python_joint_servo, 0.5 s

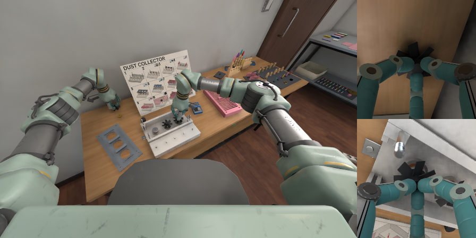R joints 79 13 -90 78 -123 95 96, 535 1 57, -3 13 -99, -49 86 13, 4, tips 0 -9 143, 8 6 144, -9 7 144. L joints 72 34 -71 40 -139 92 45, 654 426 23, 12 7 -99, 38 92 11, 11, tips 0 15 146, 11 -6 145, -12 -7 145. Torso joints 344. Base. Head 0 52. Camera 100 1 591, 61 0 -79, 0 -100 0
right.servo_j([1.386, 0.227, -1.576, 1.359, -2.154, 1.653, 1.684])
right.gripper.move(0.004)
right.move_thumb(0.000, -0.009, 0.143)
right.move_index(0.008, 0.006, 0.144)
right.move_middle(-0.009, 0.007, 0.144)
left.servo_j([1.252, 0.595, -1.236, 0.693, -2.418, 1.609, 0.779])
left.gripper.move(0.011)
left.move_thumb(0.000, 0.015, 0.146)
left.move_index(0.011, -0.006, 0.145)
left.move_middle(-0.012, -0.007, 0.145)
torso.move(0.344)
base.move(0.000, 0.000, 0.000)
head.move(-0.001, 0.905)

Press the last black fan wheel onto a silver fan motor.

right.servo_j([1.345, 0.210, -1.587, 1.305, -2.163, 1.618, 1.663])
right.gripper.move(0.000)
right.move_thumb(0.000, -0.002, 0.139)
right.move_index(-0.004, -0.002, 0.136)
right.move_middle(0.004, -0.002, 0.135)
left.servo_j([1.256, 0.572, -1.234, 0.643, -2.412, 1.599, 0.756])
left.gripper.move(0.000)
left.move_thumb(0.000, 0.004, 0.141)
left.move_index(-0.001, 0.002, 0.138)
left.move_middle(0.001, 0.002, 0.137)
